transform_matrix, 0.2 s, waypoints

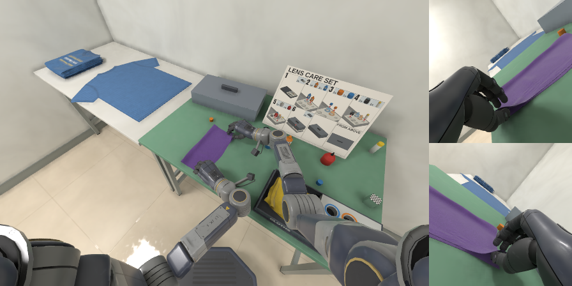R 664 -85 864, 36 46 -81, 50 64 58, 7, tips 15 36 124, 21 59 125, 4 57 125, -12 58 121, -28 59 109. L 461 41 865, 45 37 -81, -63 -51 -58, 8, tips 15 -36 124, 21 -59 125, 4 -58 125, -13 -58 122, -28 -60 109. Base. Head 0 52. Camera 109 -1 1498, 62 0 -78, 0 -100 0
right matrix: -0.786 0.501 0.361 0.664 0.618 0.641 0.455 -0.085 -0.003 0.581 -0.814 0.864; gripper: 0.007; thumb: 0.015 0.036 0.124; index: 0.021 0.059 0.125; middle: 0.004 0.057 0.125; ring: -0.012 0.058 0.121; little: -0.028 0.059 0.109
left matrix: 0.631 -0.632 0.449 0.461 -0.775 -0.512 0.370 0.041 -0.004 -0.581 -0.814 0.865; gripper: 0.008; thumb: 0.015 -0.036 0.124; index: 0.021 -0.059 0.125; middle: 0.004 -0.058 0.125; ring: -0.013 -0.058 0.122; little: -0.028 -0.060 0.109
base: 0.000 0.000 0.000
head: 0.000 0.900

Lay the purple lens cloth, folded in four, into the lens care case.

right matrix: -0.787 0.501 0.360 0.663 0.617 0.641 0.456 -0.086 -0.003 0.581 -0.814 0.864; gripper: 0.016; thumb: 0.015 0.030 0.124; index: 0.021 0.064 0.125; middle: 0.004 0.063 0.125; ring: -0.012 0.064 0.121; little: -0.028 0.065 0.109
left matrix: 0.632 -0.633 0.448 0.460 -0.775 -0.513 0.369 0.039 -0.004 -0.580 -0.815 0.865; gripper: 0.016; thumb: 0.015 -0.031 0.125; index: 0.021 -0.063 0.126; middle: 0.004 -0.064 0.126; ring: -0.013 -0.064 0.122; little: -0.028 -0.066 0.109
head: 0.002 0.898
